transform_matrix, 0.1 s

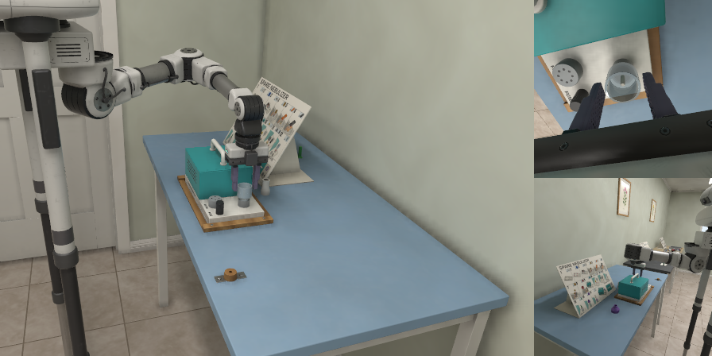R 591 -229 931, 0 0 -100, 98 -18 0, 49. Base. Camera -15 -1252 1490, 50 76 -41, 85 -53 7
matrix: 0.179 0.984 0.000 0.591 0.984 -0.179 0.001 -0.229 0.001 0.000 -1.000 0.931; gripper: 0.049
base: 0.000 0.000 0.000

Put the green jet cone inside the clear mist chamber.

matrix: 0.179 0.984 0.000 0.597 0.984 -0.179 0.001 -0.226 0.001 0.000 -1.000 0.979
